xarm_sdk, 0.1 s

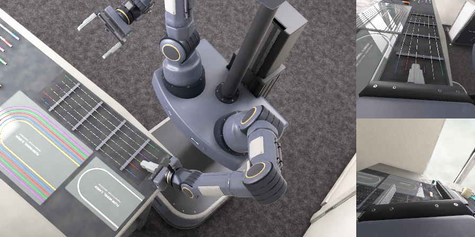R 298 -367 228, 99 12 -7, 14 -92 37, 110. L 378 21 18, 18 -80 -57, -98 -22 1, 0. Camera 902 405 1661, -39 -24 -89, -74 66 15
right.set_servo_cartesian([298.2, -367.1, 227.6, 101.0, -67.8, 86.8])
right.set_gripper_position(850)
left.set_servo_cartesian([378.0, 20.7, 18.4, 179.5, -55.0, -77.0])
left.set_gripper_position(0)

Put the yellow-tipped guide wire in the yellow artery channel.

right.set_servo_cartesian([298.5, -367.0, 227.6, 100.8, -67.8, 87.0])
left.set_servo_cartesian([378.0, 20.6, 18.6, 179.7, -54.9, -77.1])
